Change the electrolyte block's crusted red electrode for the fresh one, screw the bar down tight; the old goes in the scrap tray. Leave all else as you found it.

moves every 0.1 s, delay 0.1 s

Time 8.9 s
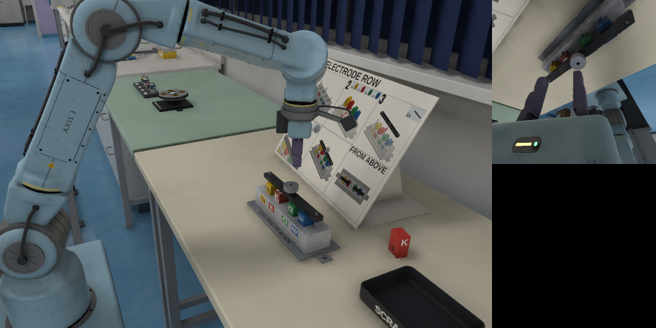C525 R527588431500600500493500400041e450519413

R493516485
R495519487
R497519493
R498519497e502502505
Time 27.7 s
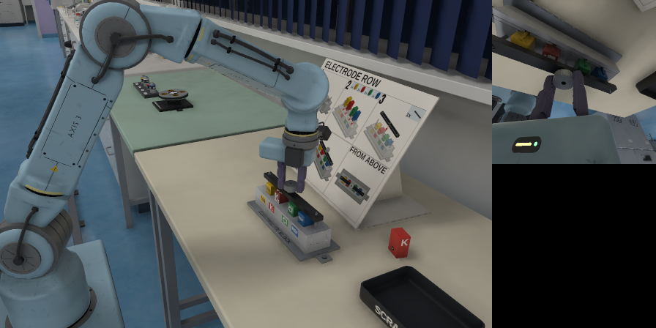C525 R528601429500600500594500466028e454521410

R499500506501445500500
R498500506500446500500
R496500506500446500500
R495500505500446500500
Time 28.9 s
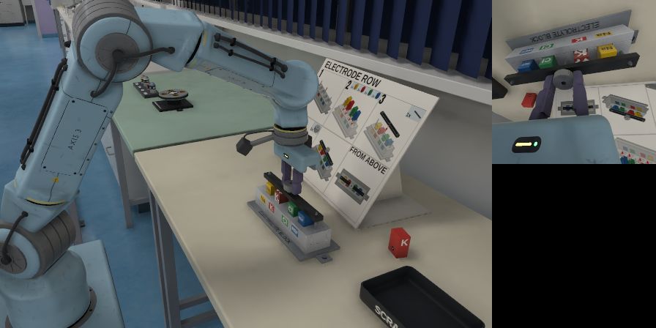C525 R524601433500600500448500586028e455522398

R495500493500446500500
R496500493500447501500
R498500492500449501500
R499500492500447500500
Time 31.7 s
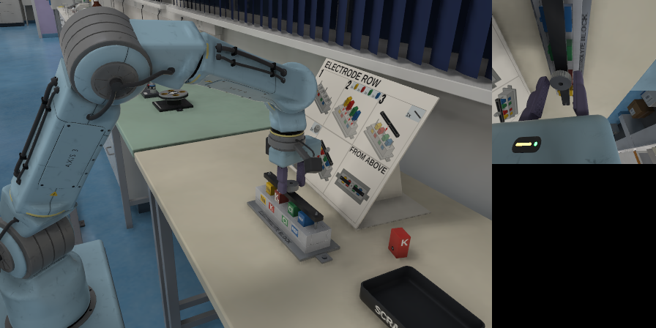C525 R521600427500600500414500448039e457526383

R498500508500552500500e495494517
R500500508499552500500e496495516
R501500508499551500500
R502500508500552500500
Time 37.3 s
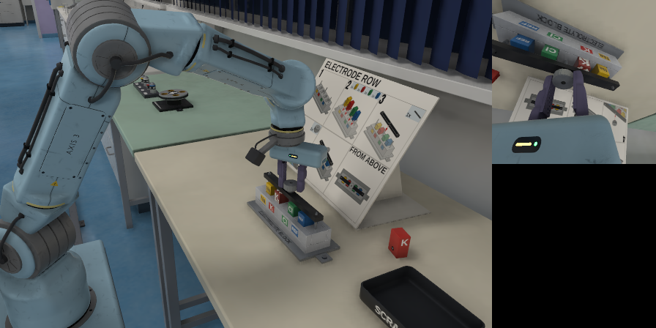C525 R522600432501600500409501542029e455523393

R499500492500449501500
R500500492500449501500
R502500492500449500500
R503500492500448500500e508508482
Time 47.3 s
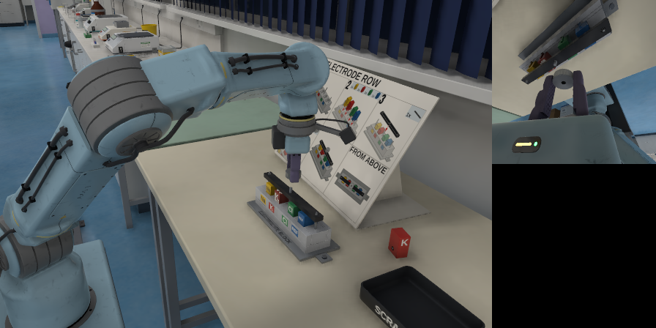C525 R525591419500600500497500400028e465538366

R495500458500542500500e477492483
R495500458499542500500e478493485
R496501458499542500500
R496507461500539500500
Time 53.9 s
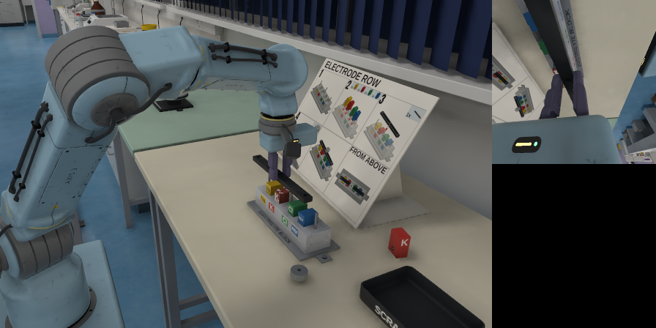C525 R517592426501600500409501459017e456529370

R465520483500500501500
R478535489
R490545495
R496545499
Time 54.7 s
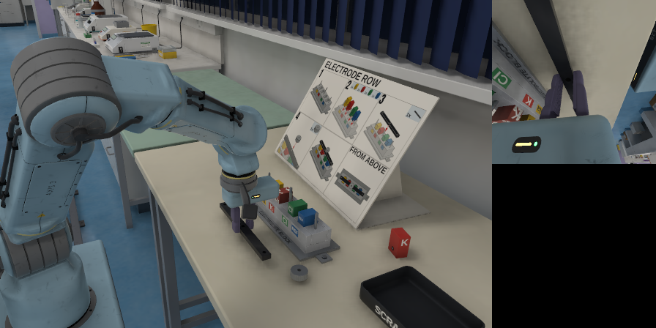C525 R499618418500600500409500459017e453532361

R500506499e503502499
hold
R500501500
hold
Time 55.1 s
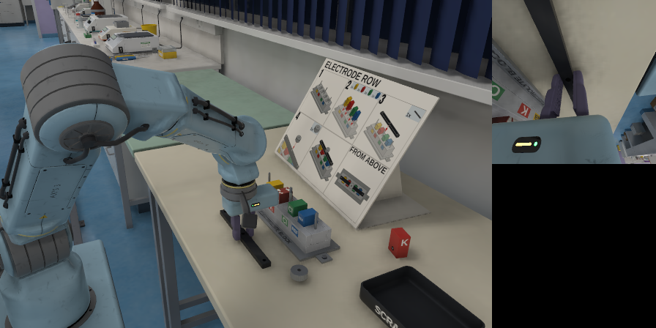C525 R499621418500600500409500459017e455533360

hold
R500501500500500500513
hold
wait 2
R499498500
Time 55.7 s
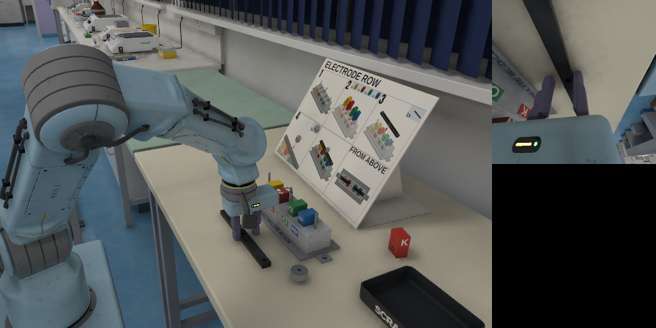C525 R499621418500600500409500459030e455533360

R498495499
R497486498
R499476499
R500467500499499500500
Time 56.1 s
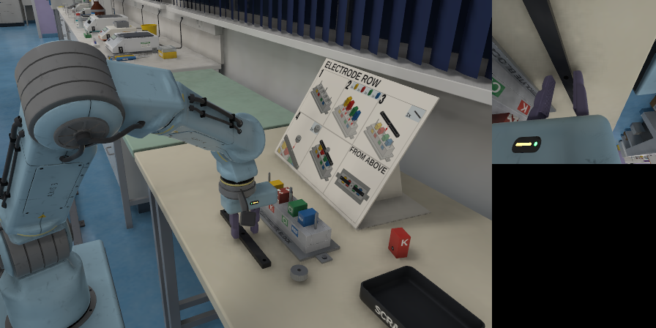C525 R498619417500600500409500459030e452532360

R502461501498497499500e482487506
R504463502495491498500
R509470504492484496500
R512479506490480493500
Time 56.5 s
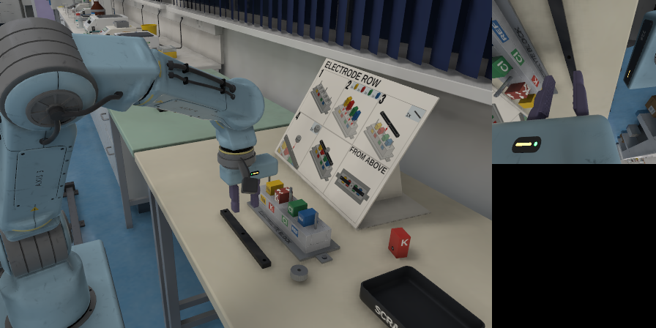C525 R499603418502600497412500453030e445526363

R514486506489478491500
R514490506489477491497
R514493506491477490500
R514494507492477489500e497497505
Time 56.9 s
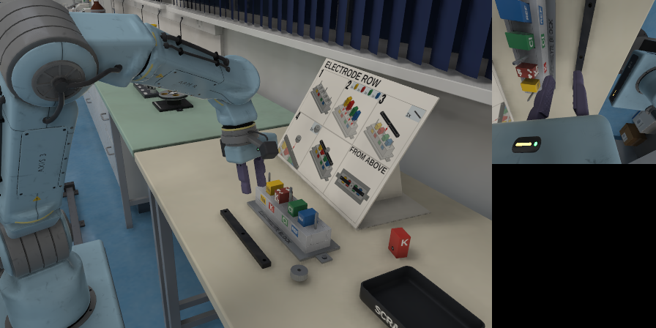C525 R505596420517597484431500427029e443522371

R514495507493477488500e497498502
R515497508494477487500e496498500
R514497508495477486500e496499497
R514497509496477486500e496501493
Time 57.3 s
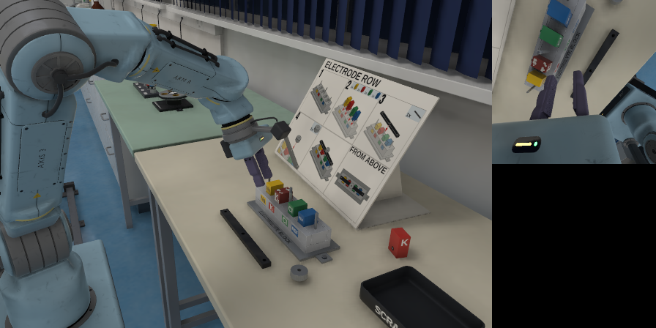C525 R511594423540590483460500408027e442521373

R514497510497477486500e497503490
R514497510499477486500
R514497510500477486500
R514497510501477486497
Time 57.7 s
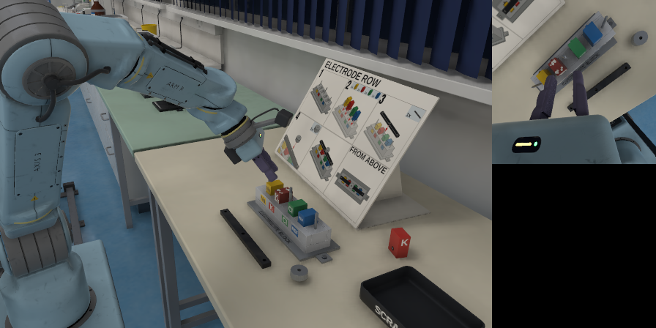C525 R517592428561579496494500400027e441522369

R513498511502477486500e508515474
R512502511504478487500e513522470
R511508510505479488500e519528468
R508512508504484491500
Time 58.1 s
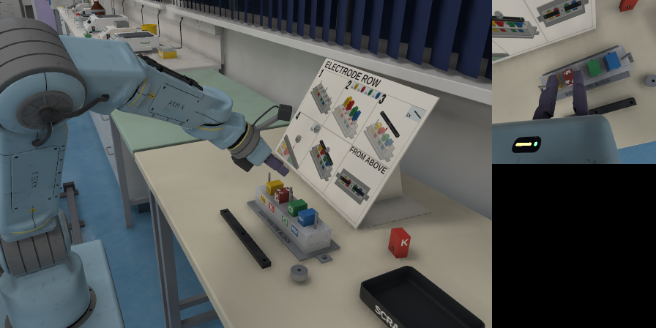C525 R522591431573566517524500403024e444528359

R503513504502492495500
R501510502
hold
hold
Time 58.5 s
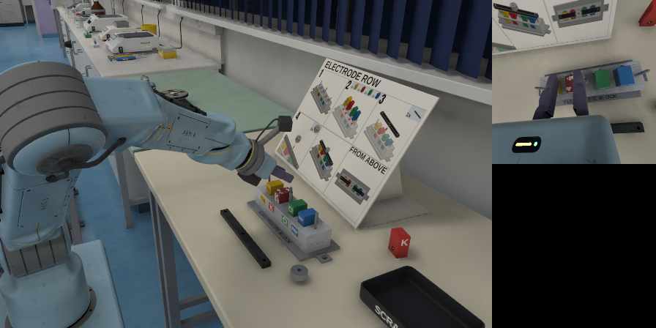C525 R525597434575557534541500409024e450536351

hold
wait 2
R500504499
R499509499
R499513499
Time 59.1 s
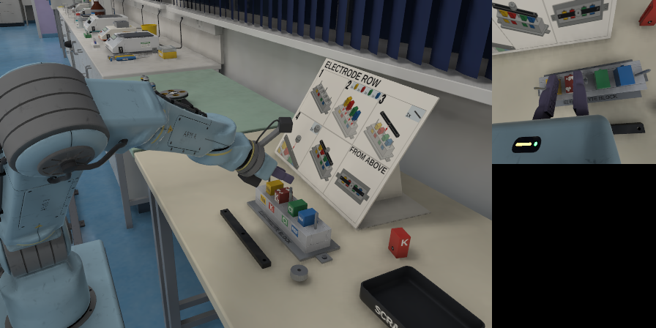C525 R525597434575557534541500409024e451537351

R500515500
R500516500
R500516500
R500513501
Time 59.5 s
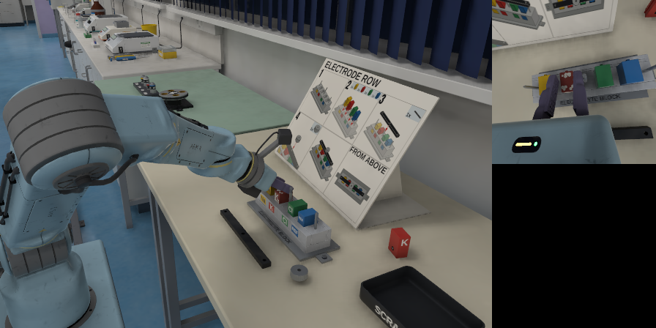C525 R525604434575557534541500409024e455540350

R500509501
R499504501
hold
hold
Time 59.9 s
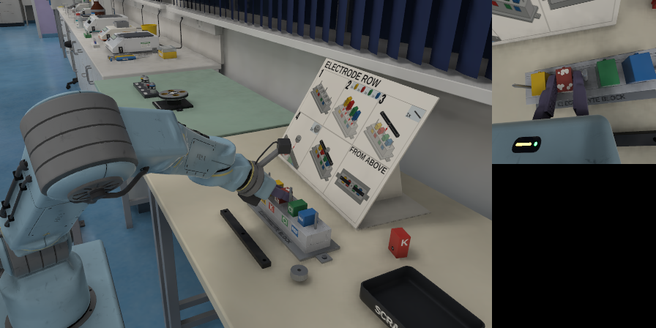C525 R525608434575557534541500409024e458543350

hold
R500500500500500500476
hold
hold
hold
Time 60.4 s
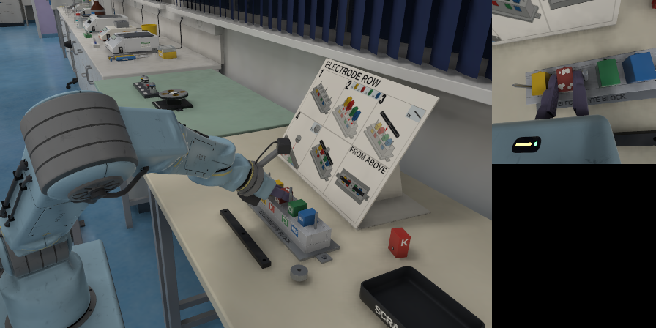C525 R525608434575557534541500409021e458543350

hold
hold
R500497499
R500492499
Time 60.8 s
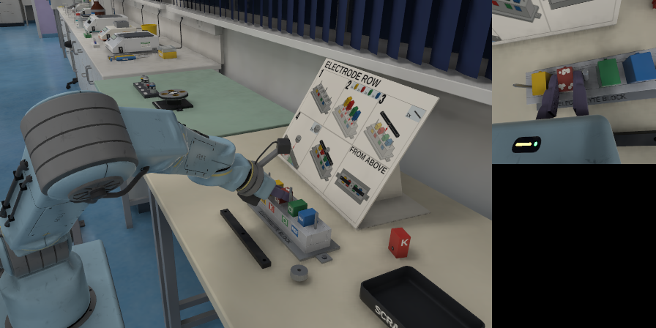C525 R525608434575557534541500409020e458543350

R500486500e491492501
R500482500e488490502
R500475500e481484505
R501467500e475478508
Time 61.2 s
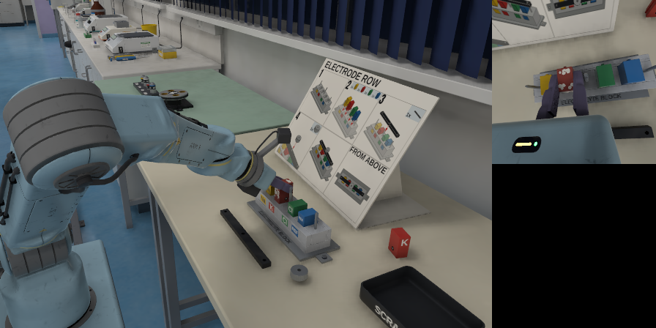C525 R525602434575557534541500409020e454540350

R503461495500502500500e471477508
R509462486500505500500
R517471473500509500500
R526486459500513500500
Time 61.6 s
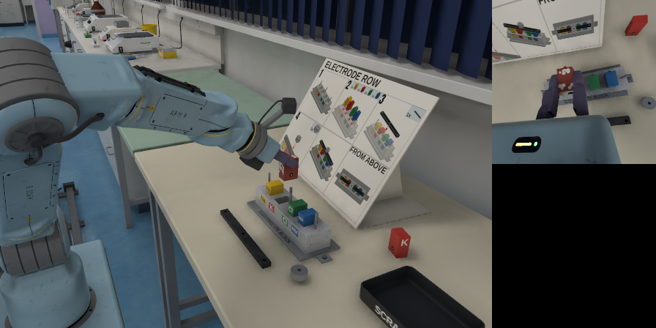C525 R527585430576557530536500407020e443531354

R532496449500517500500e496501496
R534499446500518500500e502504496
R533500447500518499500e504503498
R532500447500518499500e507504499
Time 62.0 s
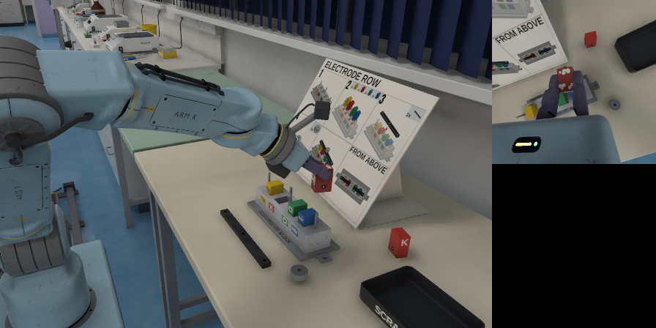C525 R540583408581558511513501401020e440530353

R532500446499518500500e510505499
R532500446499518500500e513507500
R532501447500518500500e516508500
R532501447500518500500e519510500
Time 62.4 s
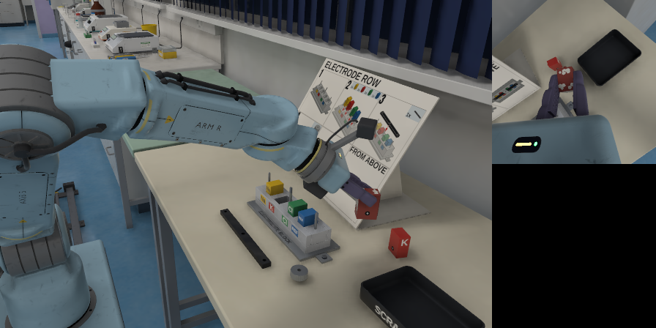C525 R554583385581558489486500401020e443532352

R529508451500517499500e521513499
R526519457500515499500e523517497
R519529468499511500500e523519495
R511535482499506500500e519518493
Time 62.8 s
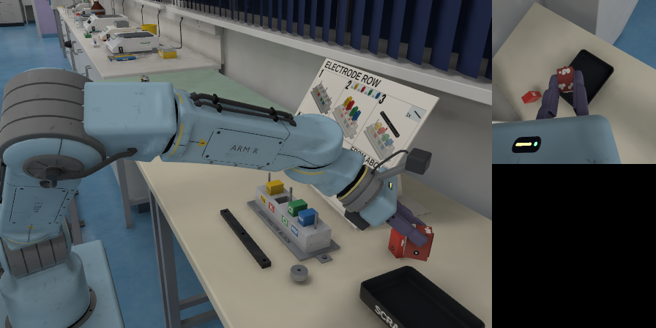C525 R564587367577557472466501406020e452538351

R505531494500503500500e513515494
R501522499
R500513500500500500500
hold
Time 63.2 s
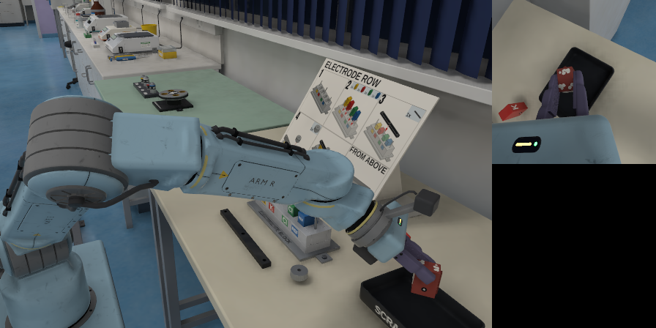C525 R567600362575558467460500409020e458544349

R500501501
hold
hold
hold
R500503500
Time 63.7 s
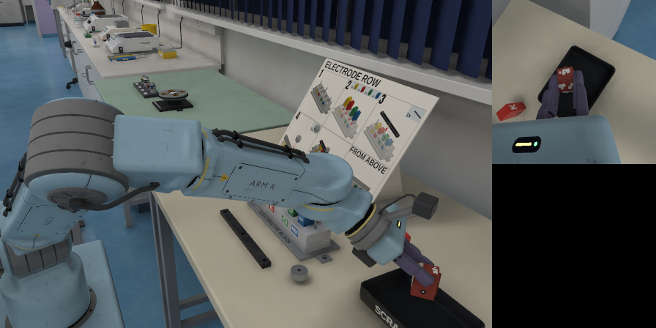C525 R567601362575557467460500408020e458544348

R500508500
R500515500
R500519500
R500519499
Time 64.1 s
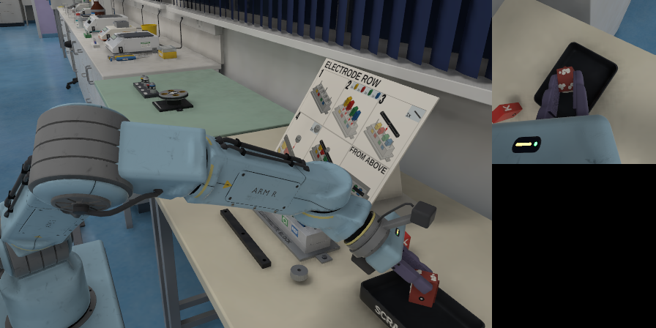C525 R567605362575557467460500408020e459546348

R500516500e505509494
R500511500
R500507500
R499503500
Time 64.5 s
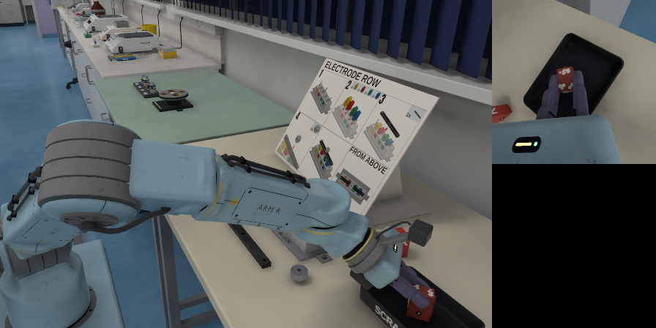C525 R567611362575557467460500408020e462549346

hold
R500500500
hold
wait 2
R500500500500500500512
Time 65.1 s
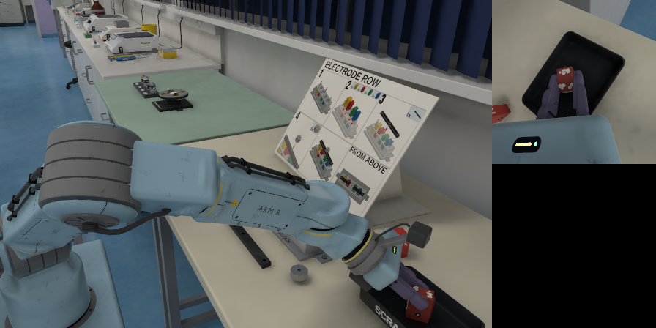C525 R567612362575557467460500408020e462550346

hold
hold
hold
R499498499
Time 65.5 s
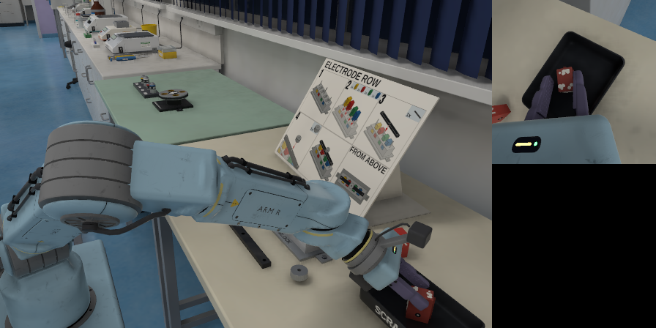C525 R567612362575557467460500408033e462550346

R499495497
R499487497
R500476499
R502469510501497503503e492487508
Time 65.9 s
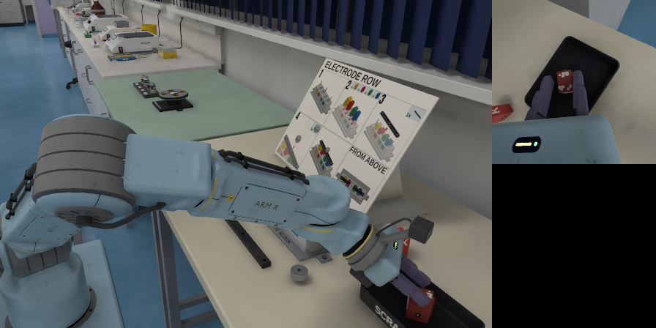C525 R567608361575558467460500408033e461548346

R505469525503491508500e498490510
R509478539504486514505e508496512
R511490550504483517500e520506514
R512501555504481519504e529515516
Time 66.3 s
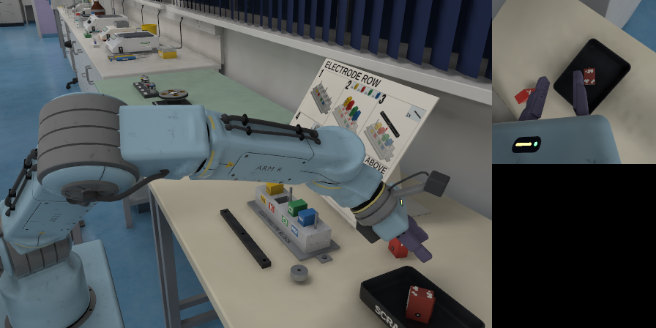C525 R570597373570569481474499403040e460544351

R512503556503480520500e535518522
R510506552502481519500e535519525
R507514539500483514500e528519519
R504518524500487509500
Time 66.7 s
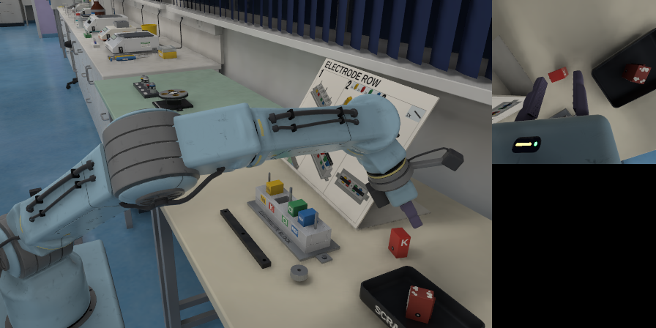C525 R575599396550586501502500400044e474551359

R502517512500492504500
R500511503500497501503
R500505499
hold
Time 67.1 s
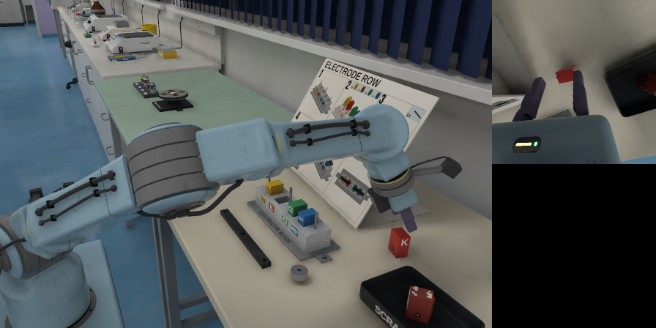C525 R575605400545589506512500401047e480556362

hold
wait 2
R499505499500498500500
R499511498500496500500
R500517498
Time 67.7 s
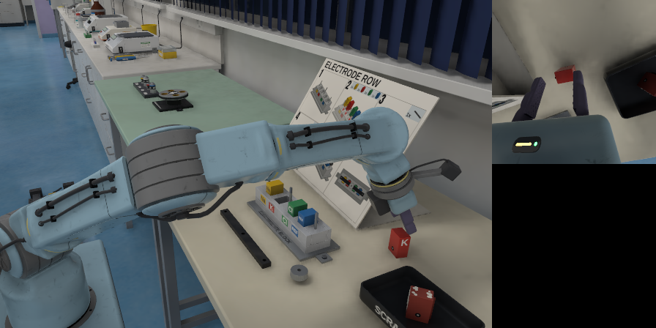C525 R575607400545589507514500401047e480556361

R500518500500498500500
R499515502
R499508503
R500503503
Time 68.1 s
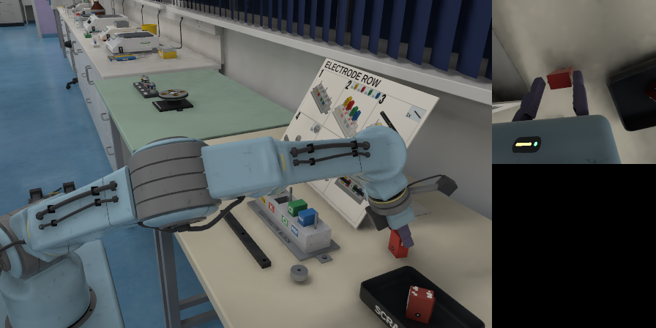C525 R575613400544589508517500401047e480559359

hold
hold
hold
R500500500500500500460
R500500500500500500460
